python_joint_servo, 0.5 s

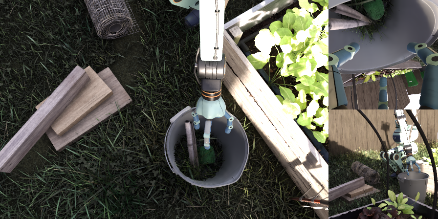R joints -52 91 50 0 -6 -54, 352 631 286, 25 56 -79, -28 82 50, 103, tips 0 -60 147, 52 30 147, -51 30 147. Torso joints 12. Camera 592 717 1222, -16 -24 -96, -85 53 0
arm.servo_j([-0.909, 1.584, 0.874, -0.007, -0.110, -0.948])
arm.gripper.move(0.103)
arm.move_thumb(0.000, -0.060, 0.147)
arm.move_index(0.052, 0.030, 0.147)
arm.move_middle(-0.051, 0.030, 0.147)
torso.move(0.012)

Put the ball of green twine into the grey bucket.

arm.servo_j([-0.882, 1.281, 1.363, 0.020, -0.484, -0.966])
arm.move_thumb(0.000, -0.059, 0.147)
arm.move_middle(-0.052, 0.030, 0.146)
